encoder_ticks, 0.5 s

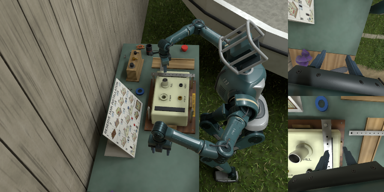R joints 98 46 -91 95 -84 94 36, 487 -223 187, 0 0 -100, 23 -97 0, 44. L joints 122 68 -105 80 -81 107 -84, 450 469 292, 0 0 -100, -99 10 0, 64. Torso joints 307. Base. Camera 354 1143 1593, 14 -61 -78, -99 -12 -8
3162,2569,1008,3131,1092,3116,2457,44,3437,2820,858,2961,1126,3267,1096,64,307,0,0,2048

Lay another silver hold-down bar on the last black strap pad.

3156,2652,1019,3173,1081,3130,2177,44,3437,2820,858,2961,1126,3267,1096,64,307,0,0,2048
